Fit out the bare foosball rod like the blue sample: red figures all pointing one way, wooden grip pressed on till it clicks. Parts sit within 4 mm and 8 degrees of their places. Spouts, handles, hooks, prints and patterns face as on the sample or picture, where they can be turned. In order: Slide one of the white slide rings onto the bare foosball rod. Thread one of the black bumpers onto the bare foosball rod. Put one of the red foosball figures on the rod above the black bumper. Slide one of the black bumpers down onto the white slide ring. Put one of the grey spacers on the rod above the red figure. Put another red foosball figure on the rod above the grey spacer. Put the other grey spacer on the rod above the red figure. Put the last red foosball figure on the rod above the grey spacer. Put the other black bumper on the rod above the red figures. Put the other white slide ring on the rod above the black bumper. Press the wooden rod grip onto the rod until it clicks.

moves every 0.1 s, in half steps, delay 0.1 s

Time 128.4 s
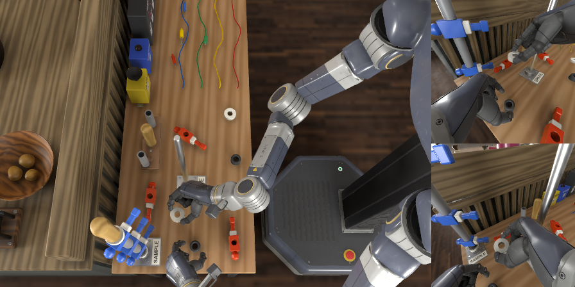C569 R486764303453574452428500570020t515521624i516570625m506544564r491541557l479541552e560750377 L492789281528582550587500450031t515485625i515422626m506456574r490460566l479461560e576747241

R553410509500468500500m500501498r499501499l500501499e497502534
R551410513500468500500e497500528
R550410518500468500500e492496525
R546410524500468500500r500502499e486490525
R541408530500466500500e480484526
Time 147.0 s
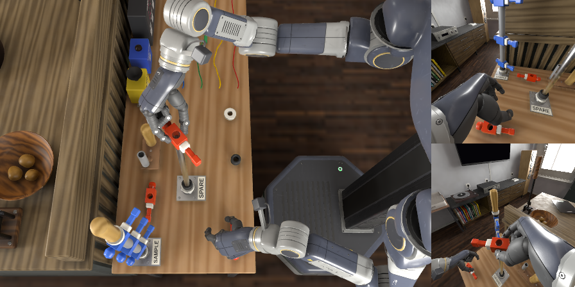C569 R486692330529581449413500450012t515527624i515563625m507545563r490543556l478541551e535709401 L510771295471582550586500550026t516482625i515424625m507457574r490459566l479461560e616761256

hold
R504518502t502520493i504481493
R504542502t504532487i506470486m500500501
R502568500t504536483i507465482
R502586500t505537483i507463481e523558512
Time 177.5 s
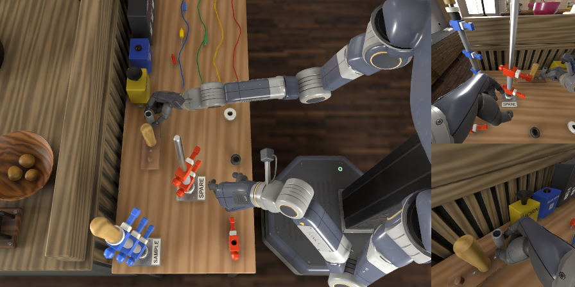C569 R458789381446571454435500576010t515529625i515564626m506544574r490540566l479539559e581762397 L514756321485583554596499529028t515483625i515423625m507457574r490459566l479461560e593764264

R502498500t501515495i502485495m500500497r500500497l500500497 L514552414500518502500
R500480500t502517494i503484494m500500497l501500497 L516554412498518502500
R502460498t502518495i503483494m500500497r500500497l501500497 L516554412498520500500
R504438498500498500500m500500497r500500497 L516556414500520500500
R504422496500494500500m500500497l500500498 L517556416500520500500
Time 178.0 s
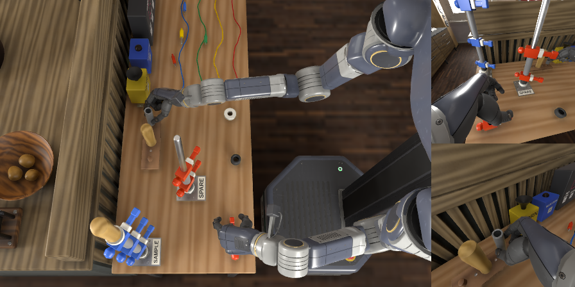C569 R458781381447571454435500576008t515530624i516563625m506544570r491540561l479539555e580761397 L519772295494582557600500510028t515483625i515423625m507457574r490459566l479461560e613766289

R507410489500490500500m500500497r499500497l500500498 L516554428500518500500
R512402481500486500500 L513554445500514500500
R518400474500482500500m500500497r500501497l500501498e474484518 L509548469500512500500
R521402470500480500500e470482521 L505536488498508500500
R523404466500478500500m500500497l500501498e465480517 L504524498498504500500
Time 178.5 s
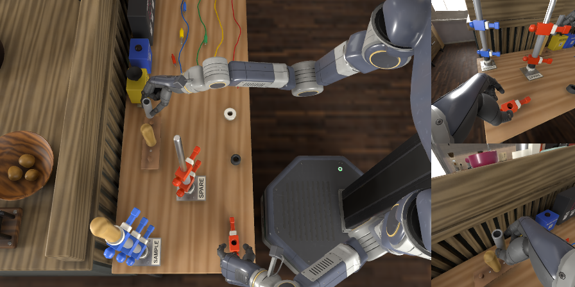C569 R462755375453571447425500566008t515530624i516563625m507544565r490541557l479540552e573758401 L522786282502582557600500497028t515483625i515423625m507457574r490459566l479461560e611766286

R523404464500478500500e461476514 L502514502
R525406460500478500500m500501498r499501499l500501499e457470512 L502506502
R524408458500478500500e455466512
R525408460500478500500
R525406462500478500500r500501499
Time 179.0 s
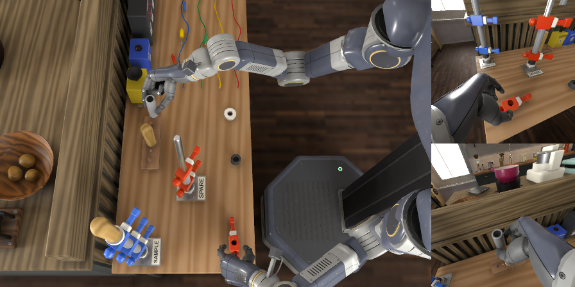C569 R468732365464571439414500551009t515530624i516563625m507545563r490542556l478541551e564751404 L522788282502582557600500496028t515483625i515423625m507457574r490459566l479461560e611766287

R525406460498478500500
R526408457498478500500
R527408459500478500500
R525406460500478500500
R525406460500478500500e449430496
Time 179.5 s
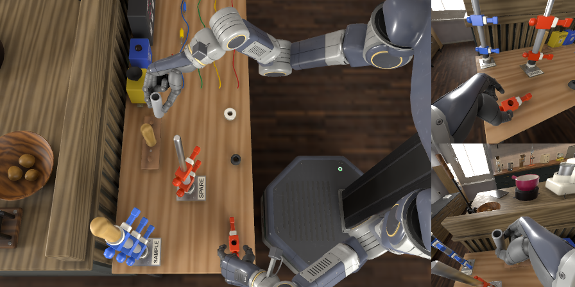C569 R476704352479571433405500530009t515530624i516563625m507545563r490543556l478541551e547734404 L522788282502582557600500496028t515483625i515423625m507457574r490459566l479461560e611766287

R526408457500478500500
R528412453500478500500
R528416449500476500500
R527436443498478500500
R527460441498480500500
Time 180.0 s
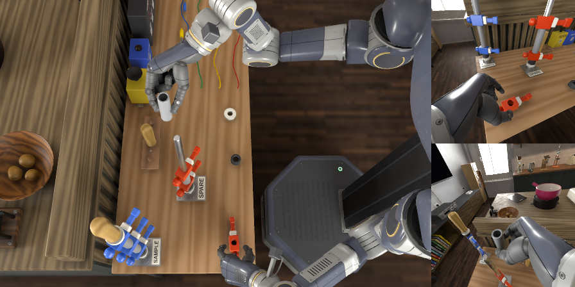C569 R483681338494571430400500508009t515530624i516563625m507545562r490543556l478541551e536715398 L522788282502582557600500496028t515483625i515423625m507457574r490459566l479461560e611766287

R522488452500484500500t503518494r500501500
R515508467500490500500
R508514479
R505510490
hold
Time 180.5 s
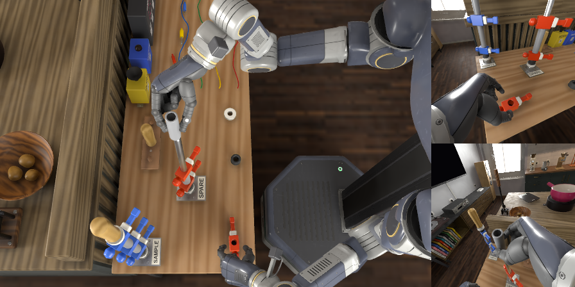C569 R487681330500571430400501500008t516530624i516563625m507545562r490543556l478541551e535715394 L522788282502582557600500496028t515483625i515423625m507457574r490459566l479461560e611766287

R504500500
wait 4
L502498502
R502498502
hold
hold
R504502502502498502500 L501510506
R506508501506498501500 L501522510t500495500i500504500
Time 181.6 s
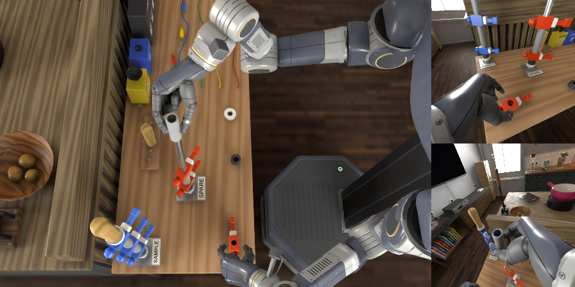C569 R487682329500571430400500500008t516530624i516563625m507545562r490543556l478541551e535716394 L522788282502582557600500496028t515483625i515423625m507457574r490459566l479461560e611766288

R504512502 L503528512i500505500
R502512502 L503528512t500495500
R502514500 L503526510t500495500i500504500
R502518500 L503522508t500496500i500504500
R504528500e509522511 L503512506t500495500i500504500
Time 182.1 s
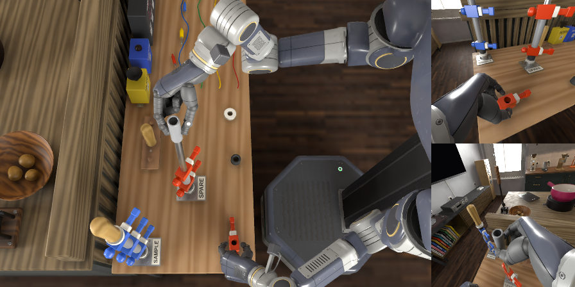C569 R487686330500573431400500499008t516530624i516563625m507545562r490543556l478541551e537719394 L522795285502582557600500496018t515476625i515429625m507457574r490459566l479461560e612766292

R504538502 Lt500495500i500505500
R502556502 Lt500495500i500504500
R502572500 Lt500495500i500505500
R502584500 Lt500496499i500504499
R502590502 L500496500t501490497i502510497m500500498r500500498l501499498
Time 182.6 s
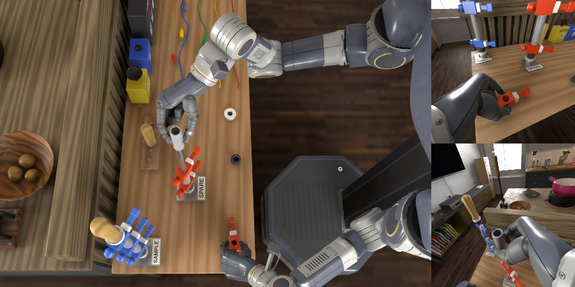C569 R487701330500573431400500499008t516530624i516563625m507545562r490543556l478541551e544732397 L522796286502582557600500496011t515471625i515433626m507457574r490459566l479461560e612766292

R502592502 L500478500t501484495i502516495m500500497r500500497
R502592500 L500456500500502500500t501483494i502516495m500500497r500500497l501500497
R502592500e555554507 L498430504t501482495i502517495m500500497r500500497l500500497
R502588500 L493410511500504500500m500500497r500500497
R504572502 L487402515500506500500t502483495m500500497r500500497l500500498
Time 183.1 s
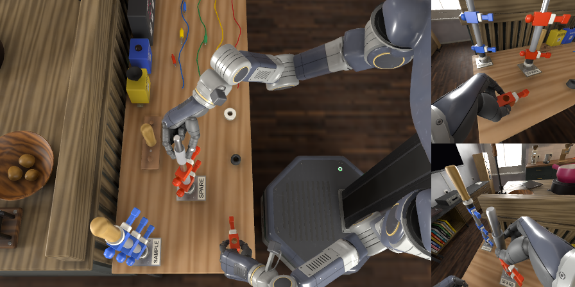C569 R487727330500573431400500499008t516530624i516563625m507545562r490543556l478541551e559749398 L521785286503582557600500495010t515470624i515434625m507457570r490459562l479461556e611767285

R502556502 L482402520502506500500m500500497r500500497l501499498
R502538500 L478402522502506500500e457490397
R502524500t502513496i501487496 L476402526500506500500m500500497r500499498l500499498e446480392
R502512500t500504499i500496499 L474406528500506500500e433470400
R502504502t500499500i500501500 L473406531502508502500e420460411
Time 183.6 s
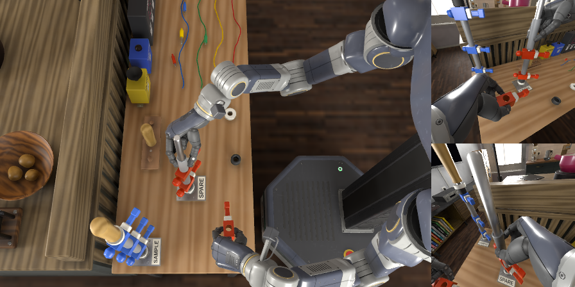C569 R487740330500573431400500499009t516530624i516563625m507545562r490543556l478541551e565753398 L515758292507582556599499489010t515470624i515434625m507457565r490459558l479459553e597762258

Rt500498500i501502500 L471404531502508502500m500499498r499499498l500499499
R502498504t500501500i501500500 L471404531502506500500
R502494518t500499500i500501500 L471406531502506500500
R503492538t500496500i500504500m500500501 L471406531500506502500
R505494554500498500500t499486500i499514500m500499505r500500503l501498503 L471406533500506502500
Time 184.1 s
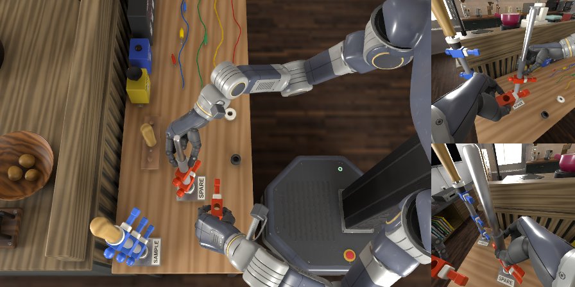C569 R487739332500573431400500499012t516528625i516566626m507545563r490543556l478541551e566754399 L507732301511582556598500482010t515470624i515434625m507456563r490458556l478458551e571746243

R509500561500496500500i499512500m500499506r500498506l500498505 L471406533502508500500e418422485
R524518564500490500500m500500506r500496505 L471406531502508500500e425418491
R538540565500486500500t500497500m500500506r500498505 L473406531500506500500
R547556558500484500500m500499505r500499504l501500502 L473406533500506500500
R550564548500482500500r500501503 L471406533500508502500
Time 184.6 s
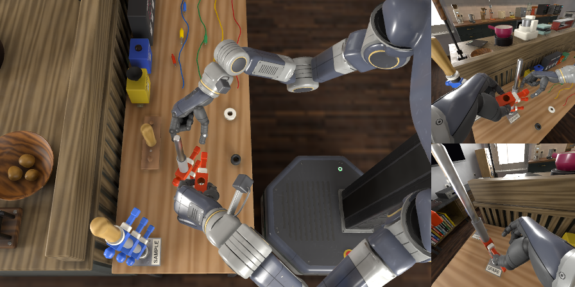C569 R492744347505573432400500493031t515515625i515578626m507544571r490540562l478539556e574757403 L499708309515582555597499476010t515470624i515434625m507456563r490458556l478458551e554728241

R551572532500478500500r500500502l500500502 L469410537500508502500
R552578517502476500500m500500501l500500502 L468418541500506500500
R551582504502474500500 L468438547502506500500
R550580494500472500500 L472464551502506502500
R554576495500472500500 L482490544500504502500e484478526
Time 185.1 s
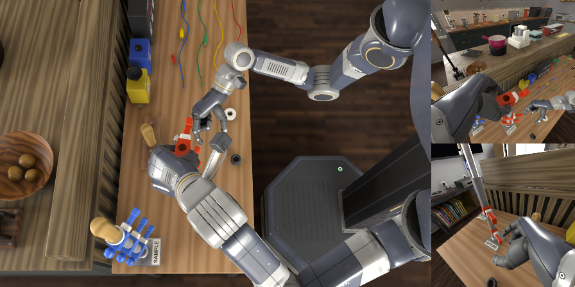C569 R508767355521573435405500470031t515514625i515579626m507543574r490540566l479539559e593765398 L489685321519582554595499468010t515470624i515434625m507456563r490458556l478458551e538704252

R556572503502474500500l500500501 L489510531500502502500
R549566506502480500500 L496512518
R539556505500486500500 L501508510500500500500
R524542502500490500500 L502502504
R514532499502494500500
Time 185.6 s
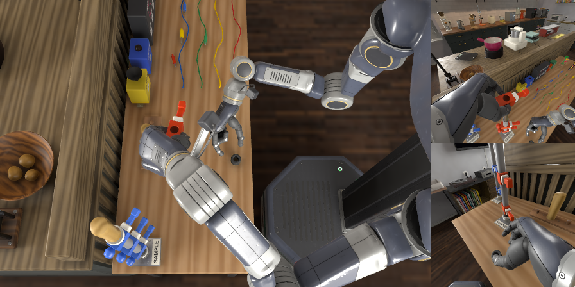C569 R520784355532573440412500453031t515514625i515579626m507543574r490540566l478539560e600766394 L487686328519582554594500466010t515470624i515434625m507456563r490458556l478458551e537704255

R508520497502496500500
R506510495500498500500
R502504498
R502500500
L502500500
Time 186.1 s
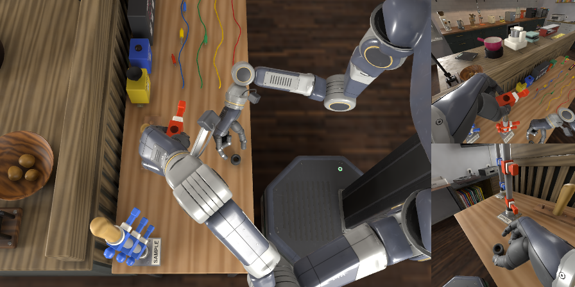C569 R522789355534573441414500450031t515514625i515579626m507543574r490540566l478539560e602766393 L487686328519582554594500466010t515470624i515434625m507456563r490458556l478458551e537704255

hold
R502500500 L502498500502500500500t501485495i503515495m500499500r500499500l500500499
R504510496 L504498500506500497500t501488496i502513496
R505522493t500504500i500496500 L504500498512500497500t501490497i502511497
R507528491t500505500i500495500 L504504496514500497500t501490498i501509498
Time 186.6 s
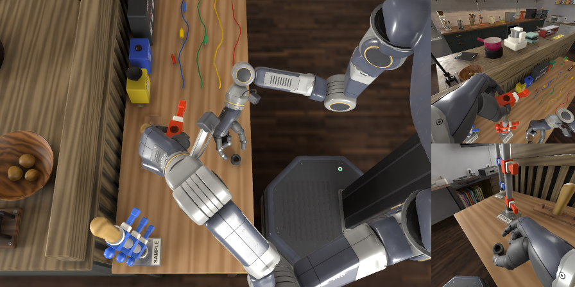C569 R523791354534573441413500450031t515515625i515578626m507543574r490540566l478539560e603766392 L487686328520580556594500466011t515471624i515435625m507455563r490457556l478458551e537707254

R507528489t500505500i500495500 L504508498514500495500t500491498i501508498
R507526491t500505500i500494500 L504510500t501492498i501507498
R507522493t500505500i500494500 L504512502m500500501l501500501
R504512496t500505500i500494500 L504514502t501493498r500500501
Rt500505500i500494500 L502518500i501507499m500501501
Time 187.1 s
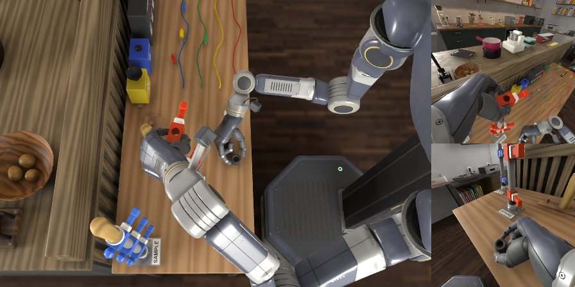C569 R524798352534573441413500450019t515522625i515569626m507543574r490540566l478539560e605767391 L487689328522575562594500466011t515471624i515434625m507455563r490457556l478458551e539712254

Rt500502500i500497500 L502528500500502500500m500501501l500501501
Rt500504499i500495499m500500499l501500499 L502538500500506500500m500501501r500500501
Rt500506498i501494498m500500497r500500497l501500497 L500554500500516500500t501494499m500500501
Rt500508498i501492498 L498568502500526500500i501507498r500501501l501500501
Rm500500497r500500497l500500497 L498578502500530500500m500500501e513534507
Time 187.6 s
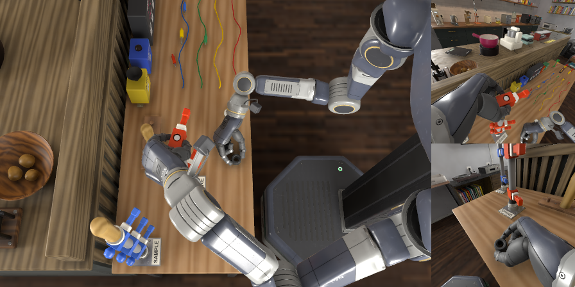C569 R524798352534573441413500450016t515524624i516567626m507543572r490540564l479539558e605767391 L487701327528575560591500458011t515471624i515434626m507456565r490457558l478459552e542720255

Rm500500497r500500497l500500498 L498580502500530500500e511530509
Rm500500497l500500498 L500570502500526500500e507522509
L502554502500520502500
Rm500500498r500501499l500501498 L502536502500510502500
L502524502500504500500t500495499i500504499
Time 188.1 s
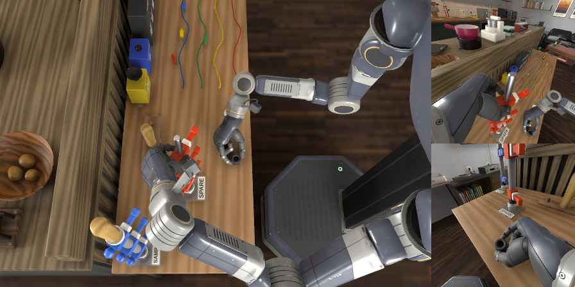C569 R524798352534573441413500450016t515524624i516567626m507543568r490540561l479539555e605767391 L487719328541575552579500439011t515471625i515434625m507456565r490458558l479459553e544726257

L502512500t500498500i500501500
Rm500501499r499501499 L504504500t500501500i500499500
L502500500t500502500i500498500
L502500500t500504500i500497500
Lt500505500i500496500
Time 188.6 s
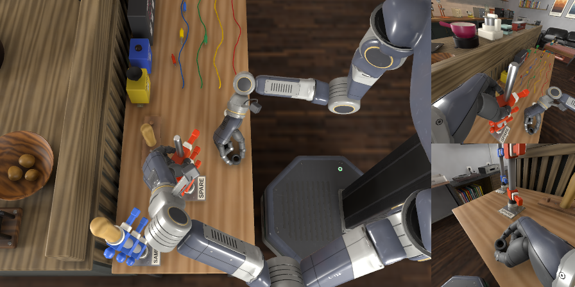C569 R524798352534573441413500450016t515524624i516567626m507544566r490541559l478540553e605767391 L487722328542575552578500437014t515473625i515432625m507456565r490458558l479459553e544727257

Lt500507500i500495500m500501504r500501503l500501502
Li500496500m499500506r500502503l500500503
Lm499500506r500502504l500501503
Lm500500504r500501503l500500503
Lm500500502
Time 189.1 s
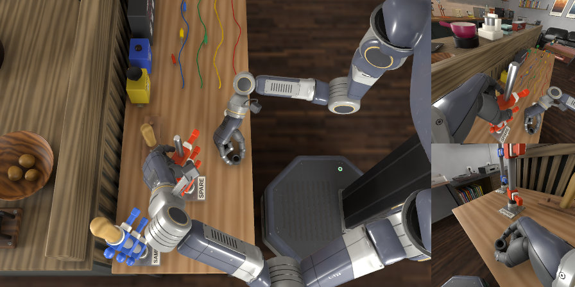C569 R524798352534573441413500450016t515524624i516567626m507544566r490541559l478540553e605767391 L487723328542575552578500437024t514480625i515426625m506457572r490461563l478460557e544727257

R502496502t501509499i500491498 Lm500500502r500500502l500500502
R502478502t502515497i502486496 Lr500500502
R500456500t502519495i502482494m500500498r500501498l500501499
R496432502500502500500i503481494l500501498 Lr500499501l501500501
R492414505500502500500m500500498r500501498
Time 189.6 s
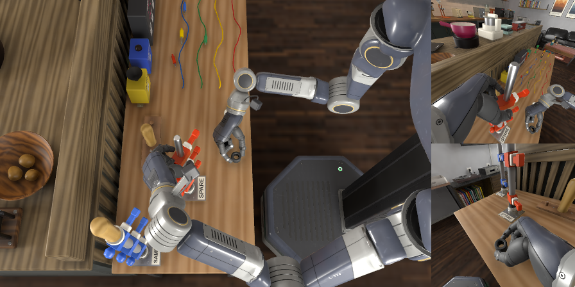C569 R523789352534573441413500451015t515525624i515566625m507544565r490542558l478541552e603767392 L487723328542575552578500437024t514481625i515426625m506457574r490460565l478460559e544727257

R487404507500504500500m500500498r500501498 Ll501501501
R483400508500506500500e459492534
R481402508500506500500
R481402508498504500500
R484400497498504500500t501516496i502484495m500501500
